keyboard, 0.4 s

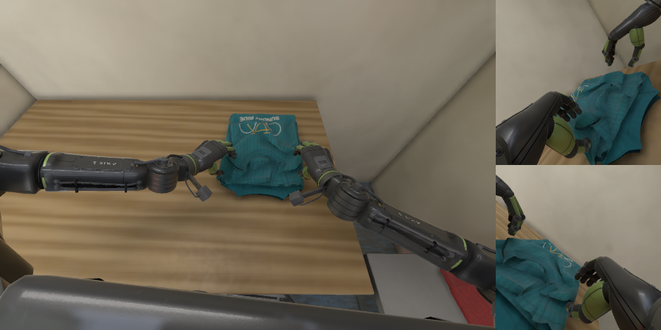R 158 509 370, -11 86 50, -14 -51 85, 47, tips 15 16 124, 21 77 125, 4 78 125, -12 78 121, -27 80 109. L -67 521 376, 29 91 31, -55 42 -72, 47, tips 15 -16 124, 21 -78 125, 4 -78 126, -13 -78 122, -28 -80 109. Base. Head 6 54. Camera 626, 0 81 58, 100 0 0

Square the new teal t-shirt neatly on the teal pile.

R> a2 f7 s1 i6 q1 x1 L> d5 f1 w16 i8 e3 l5 x1
